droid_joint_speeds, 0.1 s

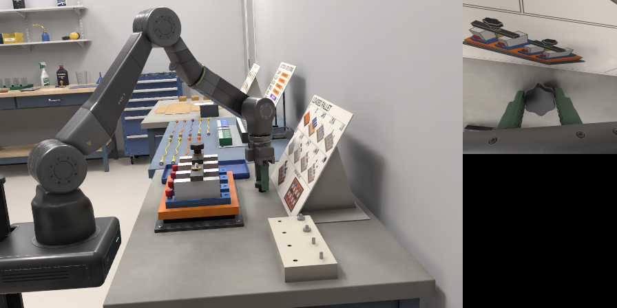R joints -31 50 74 0 56 18, 581 233 22, 0 -1 -100, 22 -98 1, 41. Torso joints 455. Base. Camera 449 -1183 454, 3 97 -23, 100 -4 -6

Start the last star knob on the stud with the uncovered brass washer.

[0.04, -0.26, 0.16, 0.04, 0.04, -0.15, 0.73, -0.001, 0.000, 0.000, 0.00]
